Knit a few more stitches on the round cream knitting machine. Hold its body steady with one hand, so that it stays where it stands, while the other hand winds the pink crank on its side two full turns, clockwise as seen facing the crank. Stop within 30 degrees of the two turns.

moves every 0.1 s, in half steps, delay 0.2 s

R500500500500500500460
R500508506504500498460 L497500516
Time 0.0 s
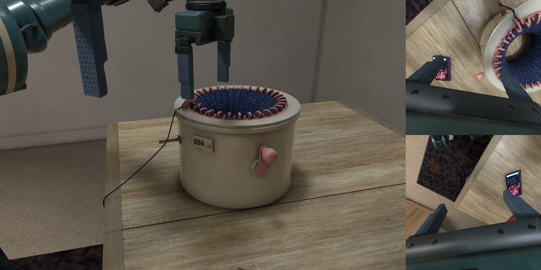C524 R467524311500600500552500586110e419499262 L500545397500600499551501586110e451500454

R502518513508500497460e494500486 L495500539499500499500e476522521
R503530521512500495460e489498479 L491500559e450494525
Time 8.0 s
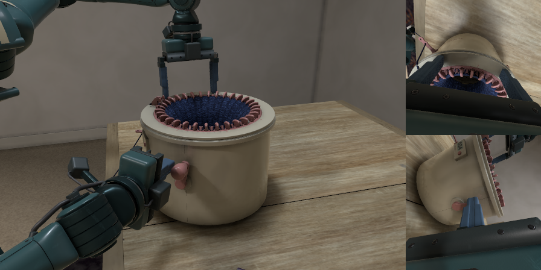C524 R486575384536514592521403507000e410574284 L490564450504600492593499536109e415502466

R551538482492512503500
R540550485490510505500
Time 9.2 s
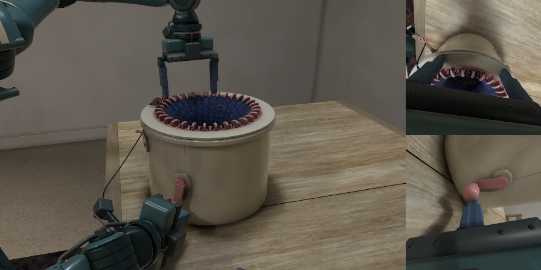C524 R484601385534533588527407525000e409576288 L490564450504600492593499536109e415502466

R450474523506486500500
R459458519510488498500
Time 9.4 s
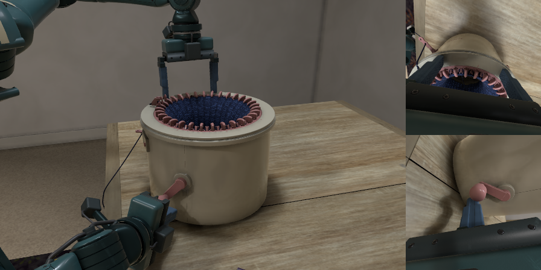C524 R478599387529532590526407525000e408577286 L490564450504600492593499536109e415502466

R471448514511492497500
R486440509511496497500
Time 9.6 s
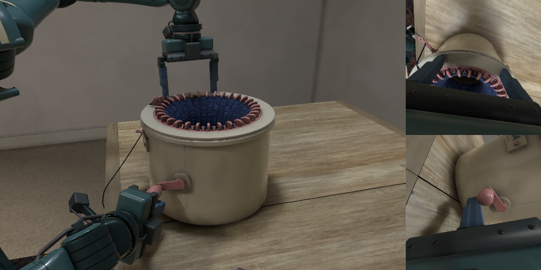C524 R475596388526529592524406523000e407577285 L490564450504600492593499536109e415502466

R500438503513500498500
R515440498513502498500
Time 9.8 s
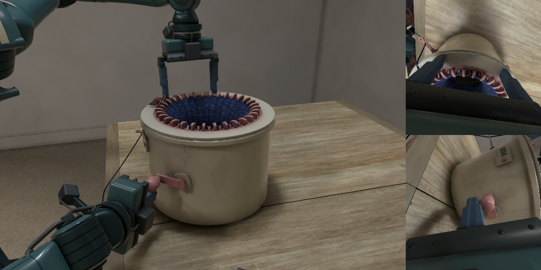C524 R473588389525524594523404518000e407577283 L490564450504600492593499536109e415502466

R528444493511506497500
R543454488510510495500
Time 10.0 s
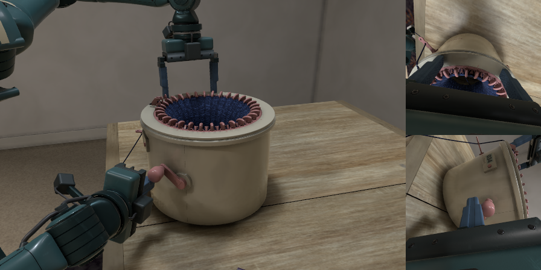C524 R474583388526521594522404515000e408577283 L490564450504600492593499536109e415502466

R553468483507512498500
R558482480506514500500
